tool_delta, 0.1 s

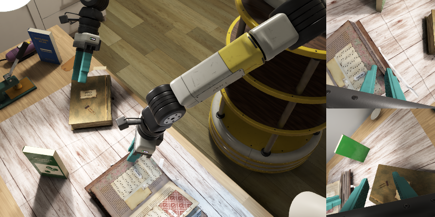R -279 764 685, -22 65 -73, -55 54 64, 55. L -95 817 433, -37 93 1, 4 0 100, 20. Camera 896, 0 81 59, 100 1 0

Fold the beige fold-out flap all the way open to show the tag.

R500500500 L503497502500500500500
